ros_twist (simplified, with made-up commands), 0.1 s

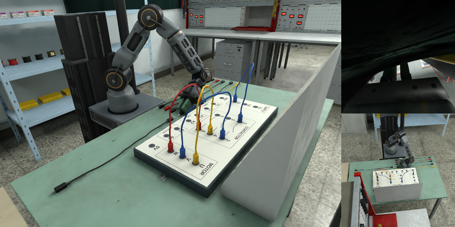R 400 62 25, 6 -87 -50, 99 -1 14, 12. Base. Camera 906 -589 431, -59 66 -46, 76 64 -5

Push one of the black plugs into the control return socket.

twist: {linear: {x: -0.008, y: -0.005, z: 0.050}, angular: {x: 0.03, y: 0.02, z: -0.01}}
gripper: {position: 0.000}
cmd_vel: {linear: {x: 0.000, y: 0.000}, angular: {z: 0.00}}
